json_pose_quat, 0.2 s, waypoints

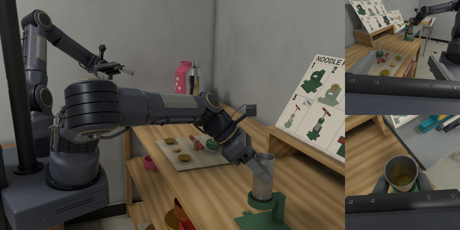R 390 -583 160, 47 -55 -70, -76 -65 -1, 49. L 428 214 286, 7 -99 -13, -100 -6 -5, 110. Base. Camera -262 -1044 546, 59 75 -30, 79 -61 0
{"right": {"position": [0.390, -0.583, 0.160], "rotation": [0.162, 0.835, -0.387, 0.355], "gripper": 0.049}, "left": {"position": [0.428, 0.214, 0.286], "rotation": [0.437, 0.535, -0.526, 0.496], "gripper": 0.110}, "base": [0.000, 0.000, 0.000]}

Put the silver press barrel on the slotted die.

{"right": {"position": [0.390, -0.583, 0.156], "gripper": 0.041}, "left": {"position": [0.428, 0.214, 0.285], "rotation": [0.437, 0.534, -0.527, 0.496]}}
